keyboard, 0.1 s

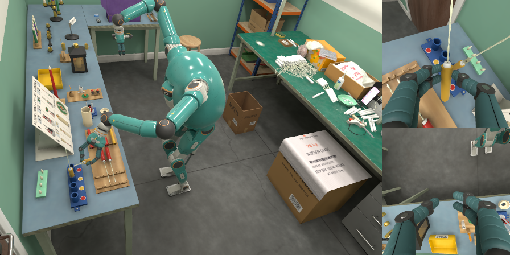R -344 975 1748, 4 99 14, 27 12 -96, 26, tips 0 -22 145, 12 21 146, -12 21 146. L -363 1112 888, -38 74 -55, -92 -28 26, 16, tips 0 17 145, 12 -15 146, -12 -15 146. Base. Camera 1260, 10 67 73, 99 -14 0

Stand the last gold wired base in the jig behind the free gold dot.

L> a2 r3 s6 k3 e2 j1 x15
